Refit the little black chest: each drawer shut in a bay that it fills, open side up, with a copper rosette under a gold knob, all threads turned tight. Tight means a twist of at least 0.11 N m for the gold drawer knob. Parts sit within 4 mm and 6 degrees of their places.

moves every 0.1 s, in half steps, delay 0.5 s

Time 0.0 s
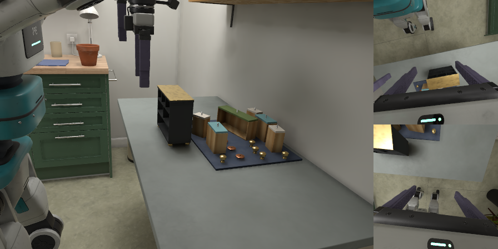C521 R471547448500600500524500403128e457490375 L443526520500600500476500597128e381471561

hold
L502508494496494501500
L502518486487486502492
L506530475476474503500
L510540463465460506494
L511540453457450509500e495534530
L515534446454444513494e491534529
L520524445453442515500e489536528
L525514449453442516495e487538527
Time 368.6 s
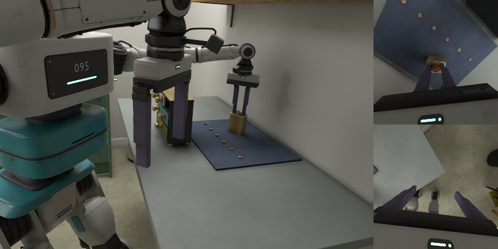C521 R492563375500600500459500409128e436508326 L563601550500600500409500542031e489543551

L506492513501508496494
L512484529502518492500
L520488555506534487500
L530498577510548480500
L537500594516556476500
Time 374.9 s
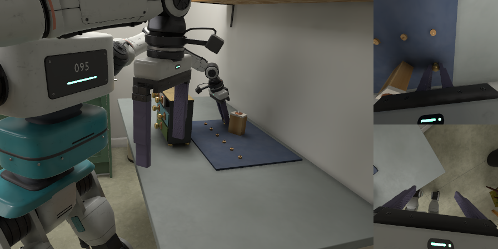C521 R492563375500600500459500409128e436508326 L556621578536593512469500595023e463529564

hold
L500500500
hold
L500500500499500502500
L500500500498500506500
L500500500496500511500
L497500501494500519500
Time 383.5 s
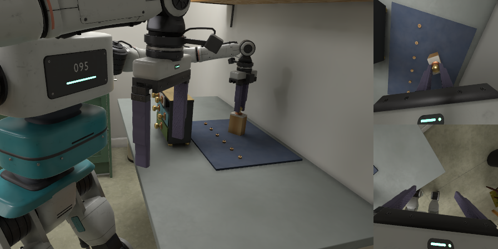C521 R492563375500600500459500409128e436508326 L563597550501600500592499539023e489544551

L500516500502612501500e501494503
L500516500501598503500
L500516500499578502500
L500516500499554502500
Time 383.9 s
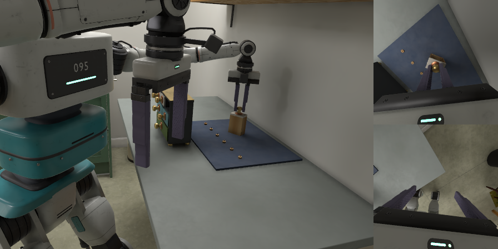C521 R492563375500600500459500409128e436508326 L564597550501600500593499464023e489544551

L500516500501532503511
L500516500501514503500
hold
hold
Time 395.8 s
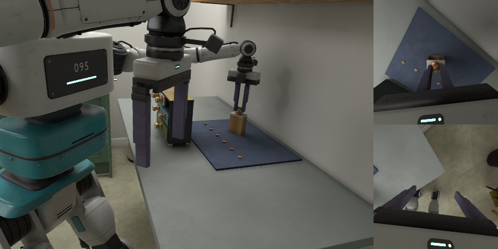C521 R492563375500600500459500409128e436508326 L563598550500600500576500435024e490543550

L500508500500514500500
hold
hold
L500502500500492500500
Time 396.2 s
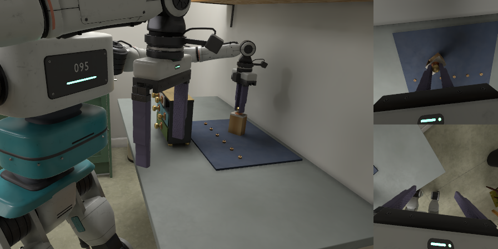C521 R492563375500600500459500409128e436508326 L564598550500600500528500404024e489543550

L500498500500452500500
L500498500500410500500
L500500500500392500500
L500500500500388500500
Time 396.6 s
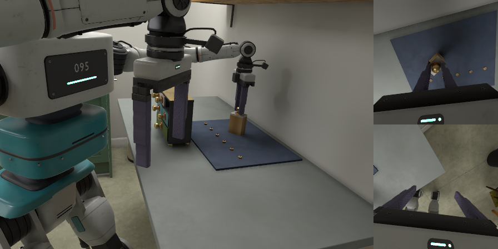C521 R492563375500600500459500409128e436508326 L564599550500600500522500402034e489543551

L501498498500386500500
L500500500500386500500e502496501
L500500500500386500500
L500498500500386500500
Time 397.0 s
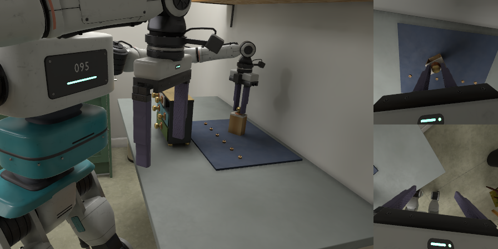C521 R492563375500600500459500409128e436508326 L563599550500600500579500438034e489544551

L500498500500388500500
L500500500500388500500
L500500500500386500500
L500498500500386500500
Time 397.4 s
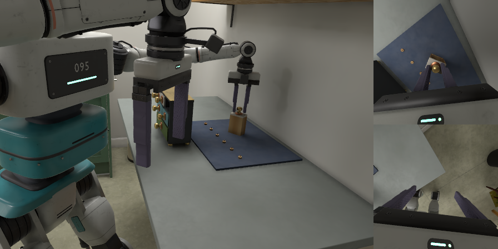C521 R492563375500600500459500409128e436508326 L564598550500600500599500510034e489543551

L500498500500388500500
L500500500500388500500e502496501
L500500500498386499500
L500498500498386499500
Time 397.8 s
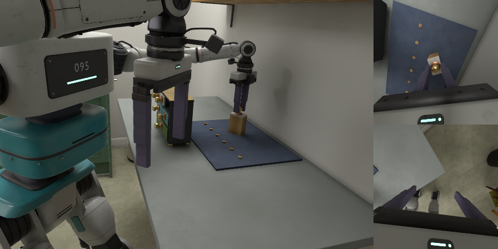C521 R492563375500600500459500409128e436508326 L564598550500600500556499583034e489544550

L500498500500388500500
L500500500500388500500
L500500500500388500500
L500498500498386499500
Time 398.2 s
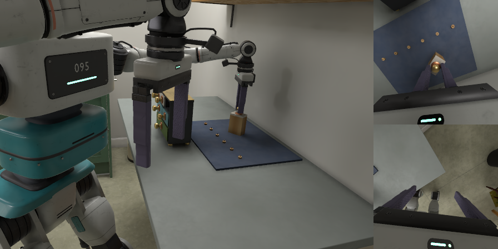C521 R492563375500600500459500409128e436508326 L564598550500600500473500596034e489544550

L500498500498386499500
L498500499500388500500e499496502
L500500500500388500500
L500498500500394500478
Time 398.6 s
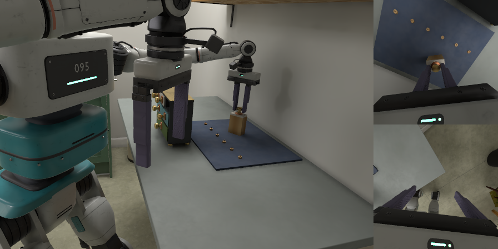C521 R492563375500600500459500409128e436508326 L564598550500600501409500542034e490545550

L500500500500434500500
hold
hold
L500500500500500500500
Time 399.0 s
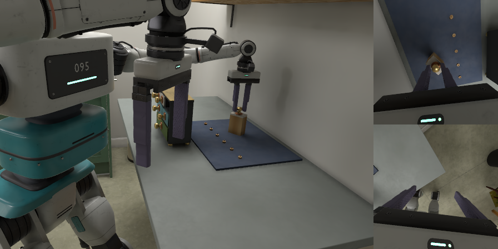C521 R492563375500600500459500409128e436508326 L564597550500600500410500457034e490544550

hold
hold
hold
L500502500
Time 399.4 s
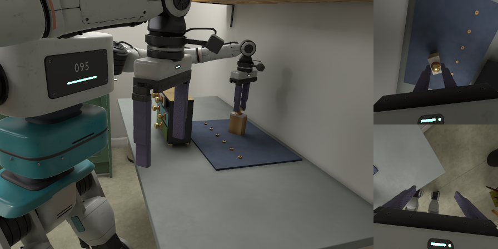C521 R492563375500600500459500409128e436508326 L564597550500600500426500433024e490545550

L500506500500508500500
L500506500500546500500
L500506500499586502500
L500506500499604502500
L500506500500608500500
L500506500500608500500
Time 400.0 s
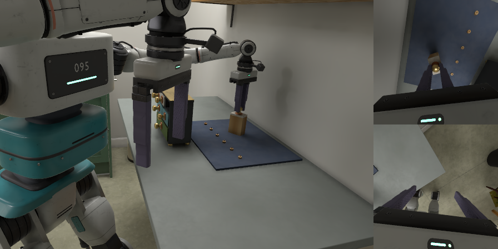C521 R492563375500600500459500409128e436508326 L564597550500600501425501434024e490545550

L499506502499610502500
L500506500501610503500e500494500
L500506500502608501500
L499506502500608500500
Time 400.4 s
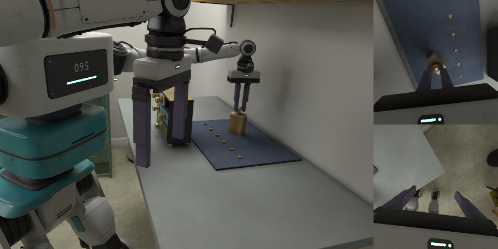C521 R492563375500600500459500409128e436508326 L564597550501600500400501501024e489545550

L500506500500608500500
L500506500502608501500
L500506500502610501500
L500506500502610501500
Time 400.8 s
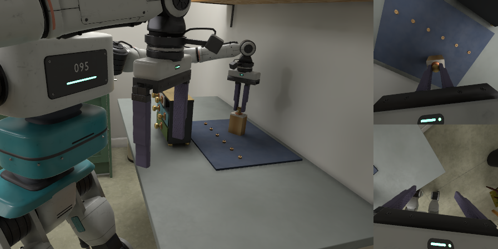C521 R492563375500600500459500409128e436508326 L564597550501600500433500574024e489544551

L502506501502608501500
L501506503500608500500
L500506500500608500500
L500506500502608501500
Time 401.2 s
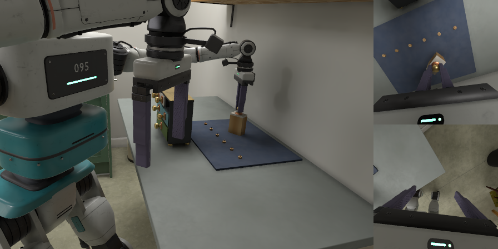C521 R492563375500600500459500409128e436508326 L564597550501600500510500600024e489544550

L500506500502610501500
L500508500500608500500e497494503
L499508502500606500500
L502508501500596500500
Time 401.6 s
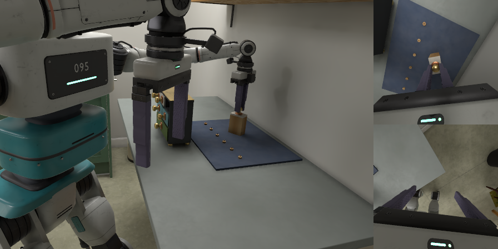C521 R492563375500600500459500409128e436508326 L564597550500600500579500561024e490544550

L501508503500582500500
L501506503500562500500
L499506502502540501500
L502506501501522498500
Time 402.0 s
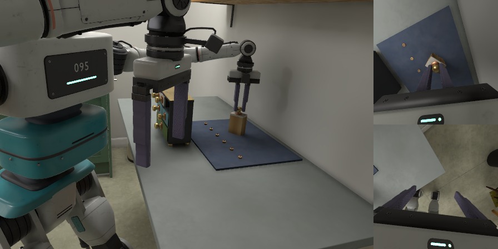C521 R492563375500600500459500409128e436508326 L563597550500600500599500483024e490543550

L500506500500512500500
hold
L502506501500504500500
hold
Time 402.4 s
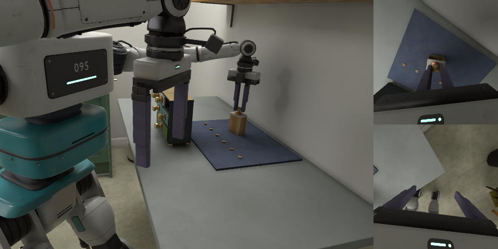C521 R492563375500600500459500409128e436508326 L564597550500600500580500440024e490543550

hold
L502504501
L500500500500498500500
L499496502500488500500
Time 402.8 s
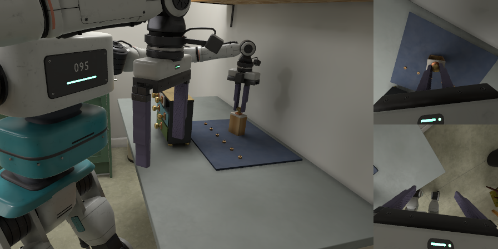C521 R492563375500600500459500409128e436508326 L563597550500600500577500436024e489543550

L499490502500476500500
L500482500500462500500
L498476499500448500500
L498476499500436500500
L500478500499428502500
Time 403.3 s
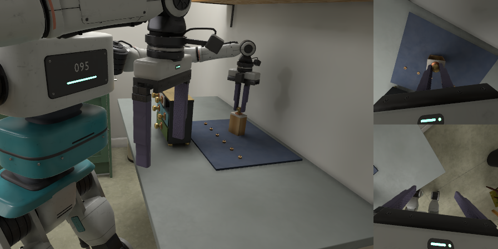C521 R492563375500600500459500409128e436508326 L563597550500600500579500439024e489543551

L500478500499424502500
L500478500502426501500
L503472499502434501500
L501468498500446500500e510488495
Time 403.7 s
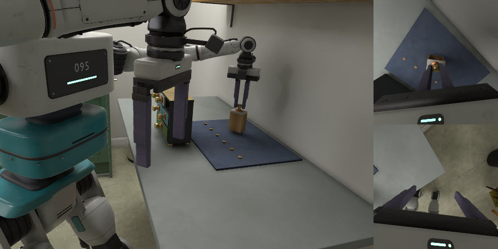C521 R492563375500600500459500409128e436508326 L563593550501600500596499473024e490543550

L500476500500464500500
L499484502500478500500
L500492500500488500500
L501496498500494500500
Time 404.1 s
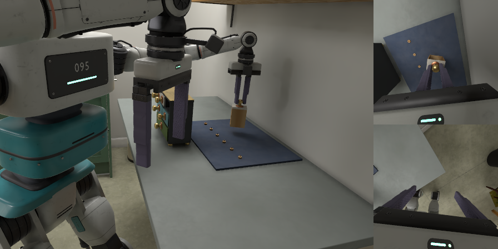C521 R492563375500600500459500409128e436508326 L564586550500600500594500533024e492542548

L500498500
hold
hold
hold
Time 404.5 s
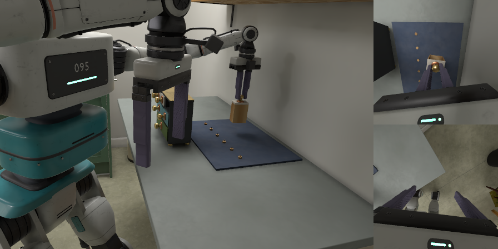C521 R492563375500600500459500409128e436508326 L563583550500600500588500547024e493541548

B495500505
B486500514
L497498501 B475499523
L496498505 B466499532
B457499540
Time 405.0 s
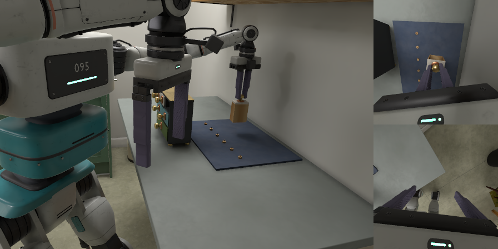C521 R492563375500600500459500409128e436508326 L563583551500600500588500548024e493540548

R499500502 B450498547
R499498504 L496498501 B445497553
B440497558
L498498499 B436496562
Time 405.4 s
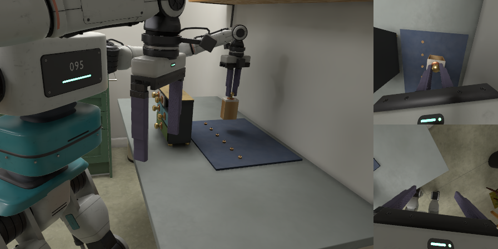C521 R487563385500600500465500406128e435508332 L547583564500600500584500554024e476540557

L497500501498498499500 B434496563
B434496563
B436496562
B439496560
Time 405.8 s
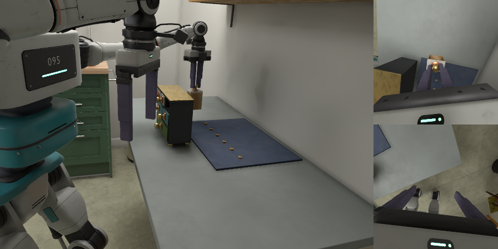C521 R473563407500600500481500402128e429508347 L502583594500600500575500567024e433540576

B442497556
B447498551
L503500499501500503500 B455498544
R503502499 B463498536
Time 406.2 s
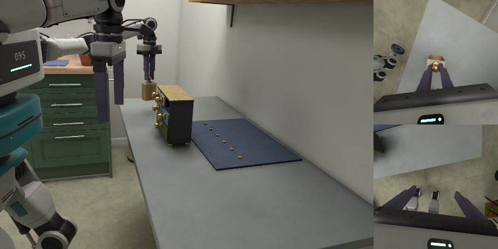C521 R447563433500600500503500400128e419508363 L434583622501600499557500582024e378540588

B471499528
L503498499 B480500519
B491500509
R503502499 L506500500500502500500
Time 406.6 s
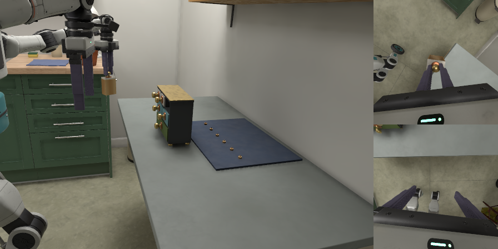C521 R426563447500600500518500402128e409508375 L385583632500600500545500590024e332540590

hold
hold
hold
L498500499
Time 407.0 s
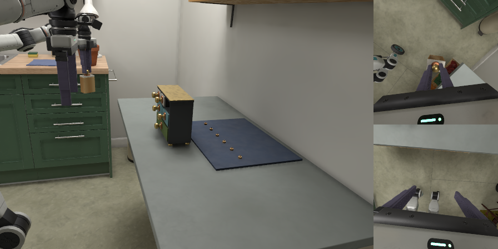C521 R419563451501600500523500403128e404508378 L369583634500600500540500592024e315540589

hold
hold
L501500498500502500500
L509500484501512496500
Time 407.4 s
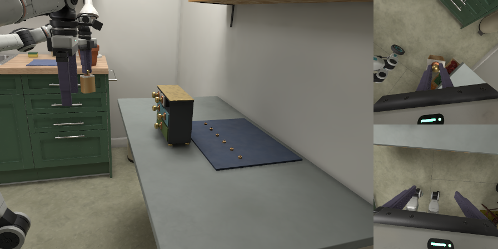C521 R419563451500600500522500403128e405508378 L370583634500600500541500591024e316540589

L520500464503524490500
L531498441506540487500
L542498421509552484500
L551498405512562481500
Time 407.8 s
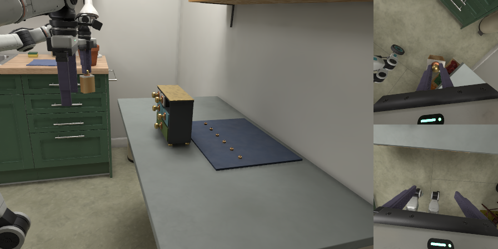C521 R419563451500600500522500403128e405508378 L370583633500600500542500591024e315541589

L556498396515570480500
L557498392519572481500
L558496390521572481500
L560496391525570481500
